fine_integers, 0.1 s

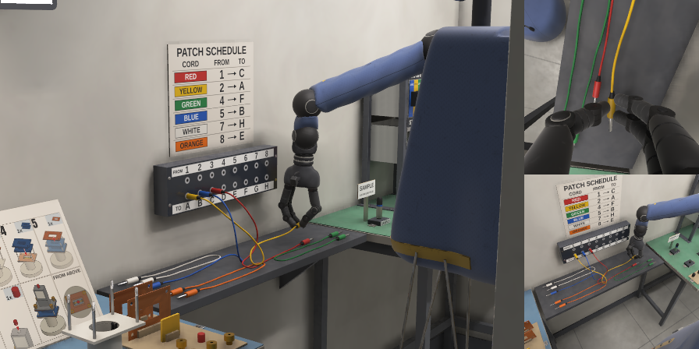R 761 -369 887, 8 -1 -100, 97 21 8, 4, tips 0 -14 176, 15 13 178, -15 13 178. Base. Camera -636 1636 1481, 60 -78 -18, -79 -61 0
76073,-36885,88677,19275,23869,671,444,0,-1376,17559,1517,1301,17772,-1517,1335,17769,0,0,0

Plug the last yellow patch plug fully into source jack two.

74542,-35116,92333,17323,23868,1510,0,0,1551,15878,1517,-1045,16630,-1517,-1060,16666,-14,2,1
